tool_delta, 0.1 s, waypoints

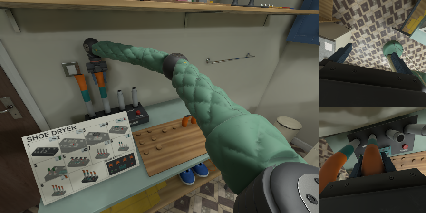R -374 347 821, 0 100 0, 90 0 43, 48. L -831 129 -110, 0 100 0, 81 0 58, 110. Base. Head -35 33. Camera 667, 0 54 84, 100 -1 0

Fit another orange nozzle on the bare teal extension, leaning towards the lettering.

R500500500499500499513 L500500500500500500500 B500500500 E504500
